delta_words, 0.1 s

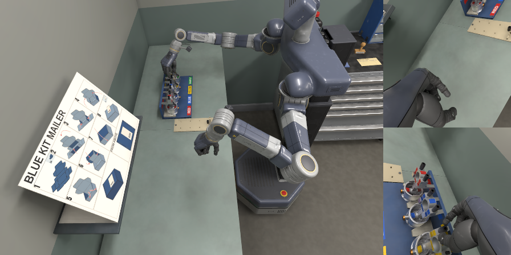R -208 916 1188, -3 100 -2, -72 -3 -69, 8, tips 14 31 125, 17 63 126, 7 44 74, -10 41 66, -22 40 60. L 3 833 556, 24 96 -11, 87 -26 -43, 12, tips 15 -27 124, 15 -65 125, 7 -43 74, -10 -40 66, -22 -39 60. Base. Camera 1074, -7 77 64, 100 9 0

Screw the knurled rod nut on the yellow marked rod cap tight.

R right 0 close 6t489505500i511495500m500500499r500500499l500500500 L right 0 close 1t500500500i499500500m500500500r500500500l500500500 B500500500
